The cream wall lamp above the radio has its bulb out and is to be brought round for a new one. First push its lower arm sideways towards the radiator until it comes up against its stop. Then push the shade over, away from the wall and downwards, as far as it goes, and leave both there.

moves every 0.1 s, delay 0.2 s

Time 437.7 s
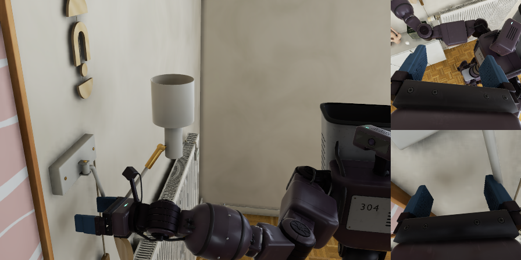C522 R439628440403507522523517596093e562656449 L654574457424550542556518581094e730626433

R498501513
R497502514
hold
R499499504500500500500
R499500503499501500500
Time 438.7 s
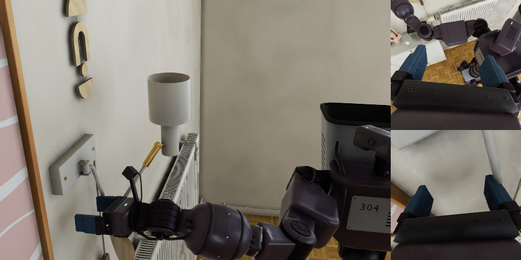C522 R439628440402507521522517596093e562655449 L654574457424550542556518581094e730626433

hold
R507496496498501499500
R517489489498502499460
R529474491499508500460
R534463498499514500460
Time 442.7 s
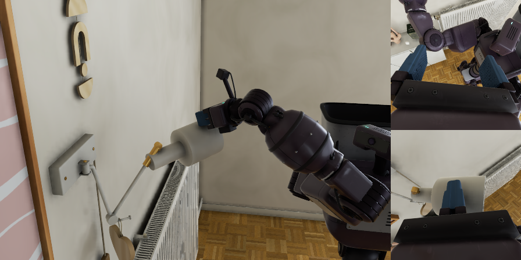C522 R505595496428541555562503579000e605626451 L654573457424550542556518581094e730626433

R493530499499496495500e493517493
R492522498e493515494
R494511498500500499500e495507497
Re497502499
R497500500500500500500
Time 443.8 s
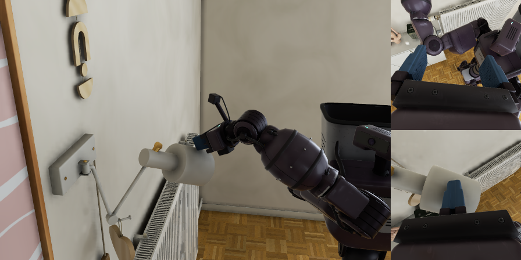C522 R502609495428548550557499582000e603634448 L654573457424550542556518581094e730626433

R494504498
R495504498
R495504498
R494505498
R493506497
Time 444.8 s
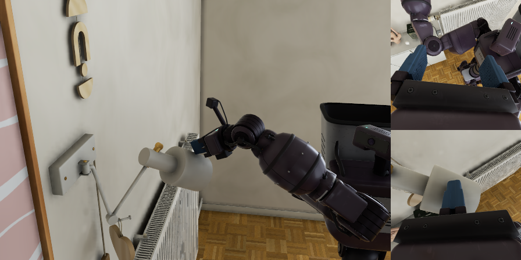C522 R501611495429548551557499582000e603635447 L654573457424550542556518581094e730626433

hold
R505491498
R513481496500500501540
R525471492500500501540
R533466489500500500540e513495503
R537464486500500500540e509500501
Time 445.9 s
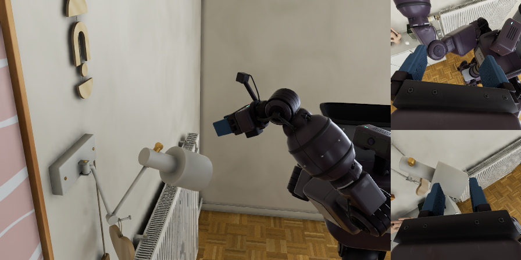C522 R523590486428548550557499582060e613631450 L654573457424550542556518581094e730626433

R507493494
R502498498
hold
hold
hold
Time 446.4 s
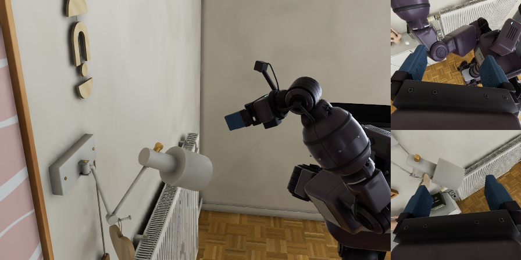C522 R530584483428548551557499582094e613631450 L654573457424550542556518581094e730626433

hold
hold
hold
hold
hold
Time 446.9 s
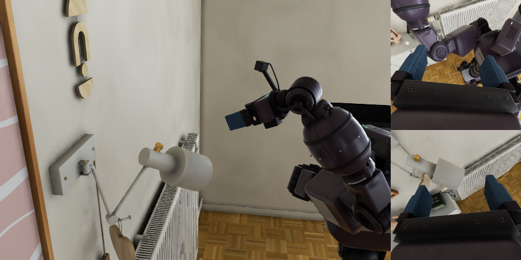C522 R530584483428548551557499582094e613631450 L654573457424550541556518581094e730626433

hold
hold
hold
hold
hold
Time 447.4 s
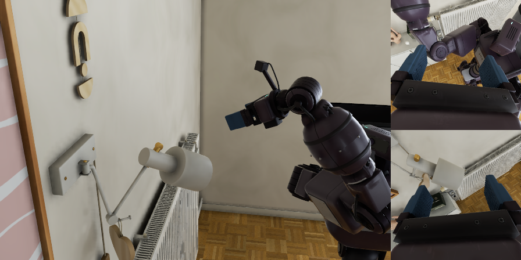C522 R530584483428548551557499582094e613631450 L654573457424550541556518581094e730626433

hold
hold
hold
hold
hold
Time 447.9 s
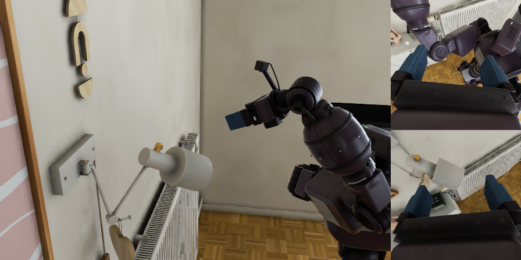C522 R530584483428548551557499582094e613631450 L654573457424550541556518581094e730626433

done
